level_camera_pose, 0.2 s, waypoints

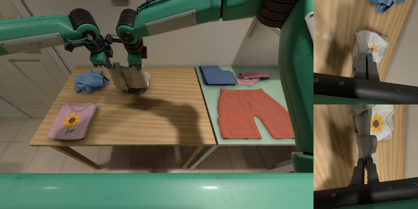R -83 366 494, 0 94 33, 0 -33 94, 7. L -222 365 500, 0 94 35, -1 -35 94, 2. Base. Head 0 53. Camera 603, 0 80 60, 100 0 0
R479591374500594533500467594007 L445591375500594535499465594002 B500500500 E500500

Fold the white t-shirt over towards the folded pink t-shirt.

R479596369500593536500464593008 L444596370499593537500463593001 E499500
